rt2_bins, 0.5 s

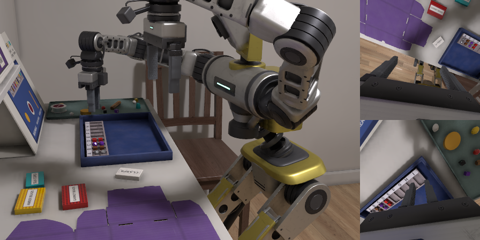R 425 -280 67, 0 0 -100, -59 -81 0, 24. L 378 205 263, 0 0 -100, 0 -100 0, 110. Base. Camera 674 960 456, -39 -86 -33, -92 40 2

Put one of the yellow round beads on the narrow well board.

0 118 39 128 127 127 63 200 128 128 128 128 128 128 0 128 128 128
